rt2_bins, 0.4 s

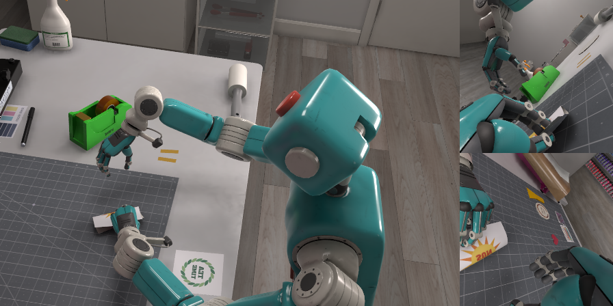R 470 -197 88, -2 8 -100, 79 61 3, 32, tips 10 10 82, 14 52 83, 3 52 83, -8 53 80, -18 53 72. L 425 -122 22, 14 -57 -81, -40 72 -57, 1, tips 10 -25 82, 16 -35 82, 4 -37 82, -6 -27 43, -14 -26 39. Camera 206 612 947, 3 -73 -69, -99 -12 9

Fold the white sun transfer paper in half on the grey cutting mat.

0 119 146 111 128 128 128 126 128 128 128 128 128 128 128 128 128 128 128 128 128 128 128 128 128 128 128 128 128 252 128 128 128 128 128 128 128 128 128 128 128 128 128 128 128
